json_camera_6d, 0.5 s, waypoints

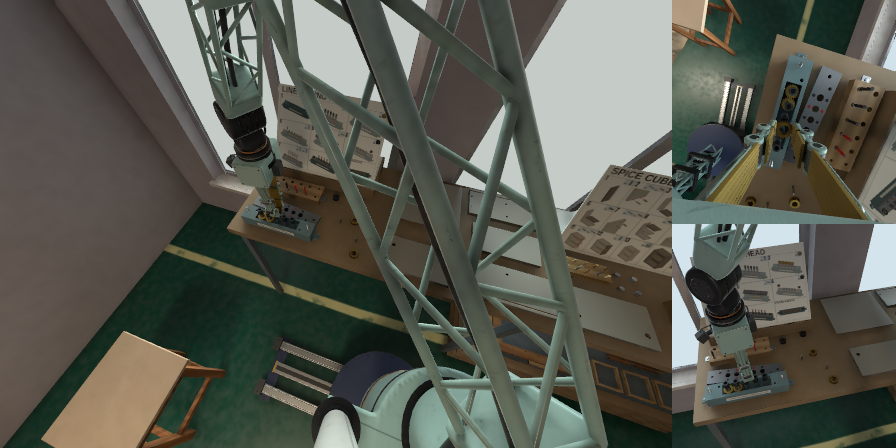R -205 -59 820, 2 55 84, 19 -82 53, 30. Base. Camera 781, 0 -55 -84
{"arm": {"position": [-0.205, -0.059, 0.820], "rotation": [-0.982, -0.145, 0.120, 0.187, -0.825, 0.534], "gripper": 0.030}, "base": [0.000, 0.000, 0.000]}

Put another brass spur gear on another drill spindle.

{"arm": {"position": [-0.215, -0.055, 0.830], "rotation": [-0.980, -0.167, 0.111, 0.200, -0.820, 0.537], "gripper": 0.000}, "base": [0.000, 0.000, 0.000]}
